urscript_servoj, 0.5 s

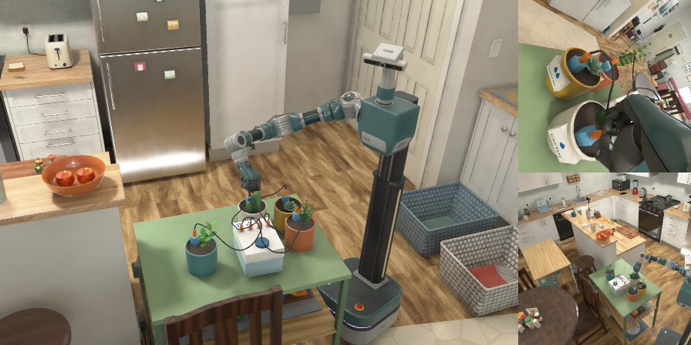R joints 62 39 -49 64 97 -85 -90, 617 -206 161, 24 6 -97, -20 98 1, 0, tips 17 36 105, 19 55 106, 7 45 63, -10 41 57, -21 40 52. Torso joints 774. Base. Camera 1707 1160 1374, -54 -65 -54, -77 63 2
servoj([1.0817, 0.6820, -0.8550, 1.1096, 1.6973, -1.4831, -1.5785])
rq_move(255)
set_thumb([0.017, 0.036, 0.105])
set_index([0.019, 0.055, 0.106])
set_middle([0.007, 0.045, 0.063])
set_ring([-0.010, 0.041, 0.057])
set_little([-0.021, 0.040, 0.052])
set_torso([0.774])
set_base([0.000, 0.000, 0.0000])

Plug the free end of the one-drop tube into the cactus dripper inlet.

servoj([1.0814, 0.6889, -0.8534, 1.1302, 1.6917, -1.4923, -1.5545])
set_thumb([0.020, 0.056, 0.094])
set_index([0.023, 0.037, 0.096])
set_ring([-0.011, 0.043, 0.056])
set_little([-0.021, 0.041, 0.051])
set_base([0.000, 0.000, -0.0007])
